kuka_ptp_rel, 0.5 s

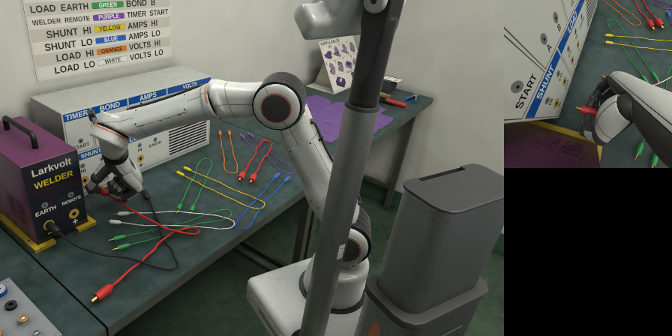R joints -50 26 89 -44 64 131, 572 471 46, 30 54 -79, 30 -84 -46, 4, tips 23 49 154, 26 83 157, 9 64 88, -14 61 79, -32 59 72. Torso joints 370. Base. Camera -485 591 717, 75 -44 -49, -47 -88 8

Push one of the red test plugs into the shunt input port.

PTP_REL {A1 1.05, A2 4.21, A3 -5.90, A4 0.25, A5 1.33, A6 -2.37}
GRIP(0.0)
